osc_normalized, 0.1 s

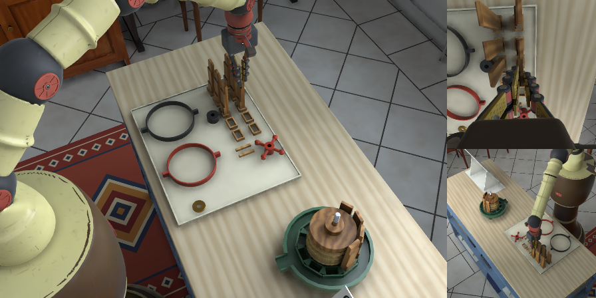R 758 141 147, 0 -1 -100, 96 -26 0, 8. Base. Camera 127 -645 1163, 34 48 -81, 78 -62 -5

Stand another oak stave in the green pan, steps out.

[0.000, 0.000, 0.000, 0.000, 0.000, 0.000, 1.00, 0.000, 0.000, 0.000]
